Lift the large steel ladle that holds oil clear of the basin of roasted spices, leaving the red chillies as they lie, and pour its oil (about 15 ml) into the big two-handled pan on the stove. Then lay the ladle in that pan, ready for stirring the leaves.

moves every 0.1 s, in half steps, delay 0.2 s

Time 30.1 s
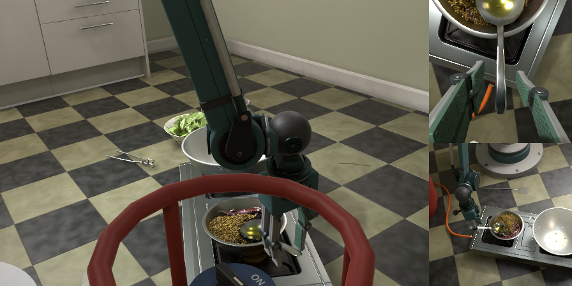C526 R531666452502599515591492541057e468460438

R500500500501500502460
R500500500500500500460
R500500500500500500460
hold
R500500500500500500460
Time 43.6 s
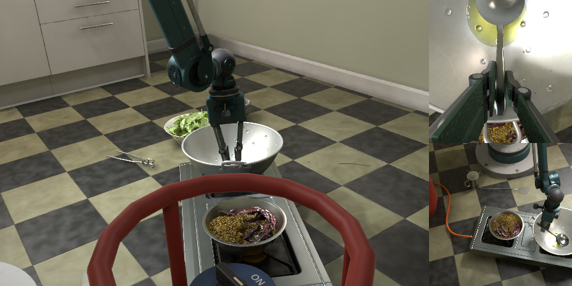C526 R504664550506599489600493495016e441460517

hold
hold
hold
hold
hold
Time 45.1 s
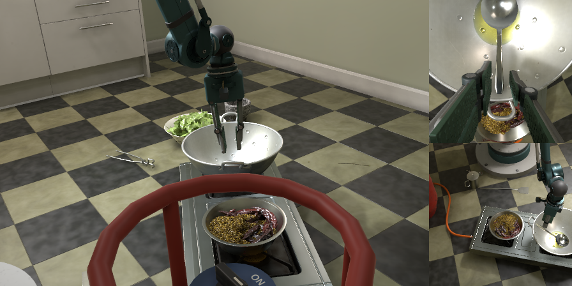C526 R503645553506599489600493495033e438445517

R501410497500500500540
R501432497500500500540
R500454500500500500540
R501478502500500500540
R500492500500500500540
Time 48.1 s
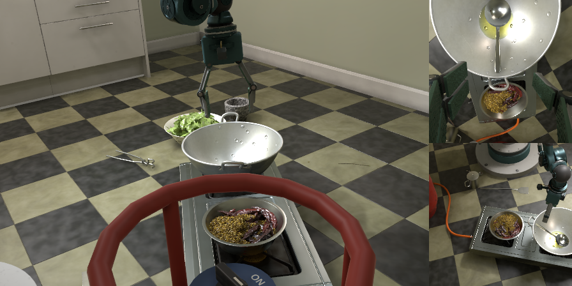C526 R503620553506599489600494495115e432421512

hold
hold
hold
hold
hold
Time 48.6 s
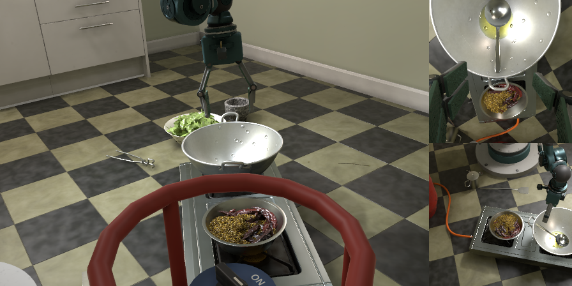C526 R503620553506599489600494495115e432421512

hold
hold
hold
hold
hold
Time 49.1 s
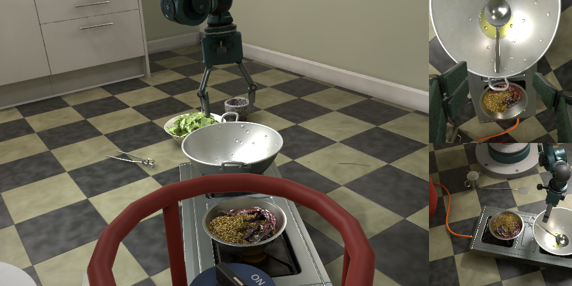C526 R503620553506599489600494495115e432421512

hold
hold
hold
hold
hold
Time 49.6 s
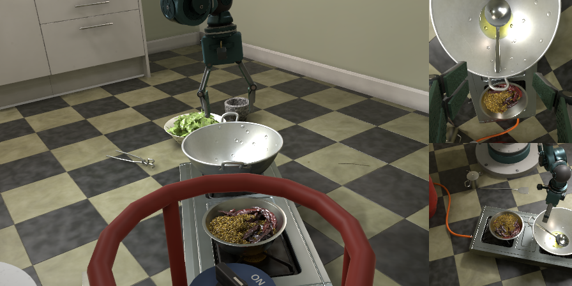C526 R503620553506599489600494495115e432421512

hold
hold
hold
hold
hold
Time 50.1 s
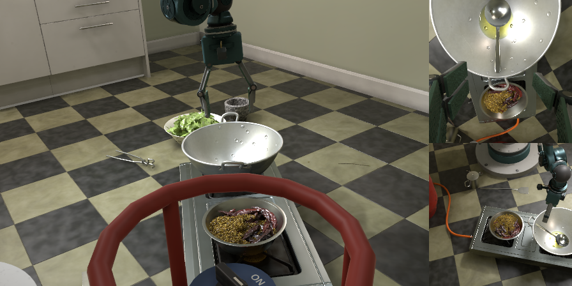C526 R503620553506599489600494495115e432421512

done
